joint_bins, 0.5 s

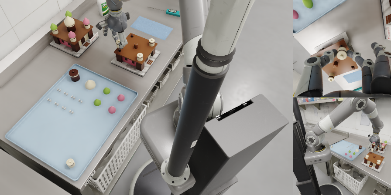R joints 27 47 41 92 -53 65 7, 658 17 146, 0 0 -100, 100 3 0, 25, tips 0 -26 175, 30 95 176, 0 22 178, -30 95 176. Torso joints 890. Base. Camera -227 360 1031, 49 -28 -83, -49 -87 1

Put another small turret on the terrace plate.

124 134 123 130 125 119 136 17 128 128 128 128 128 128 128 128 128 128 128 128 128 128 128 128
